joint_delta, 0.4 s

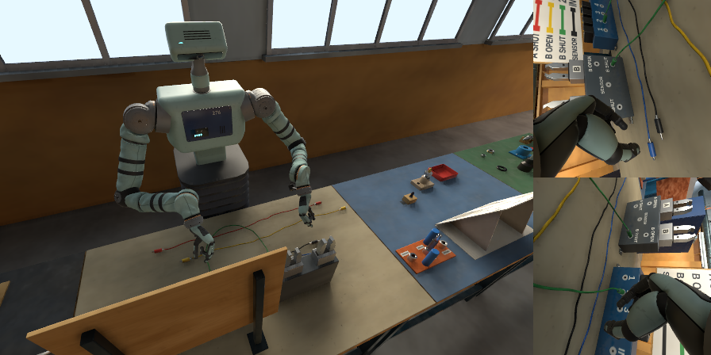R joints 18 27 -38 116 23 -85 16, 451 -136 102, 44 -41 -80, 67 74 -1, 14, tips 13 20 105, 13 58 105, 6 37 62. L joints 1 40 -13 119 35 -67 -6, 437 313 98, 42 46 -79, -72 70 2, 15, tips 13 -21 104, 13 -58 105, 6 -37 62. Torso joints 343. Base. Camera 957 -119 863, -71 30 -64, 37 93 3

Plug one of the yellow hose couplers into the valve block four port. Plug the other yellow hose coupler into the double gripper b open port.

R423428507528370377606501t500499500i500500500m500500500 L416483595501410483581499t500500500i500500500m500500500
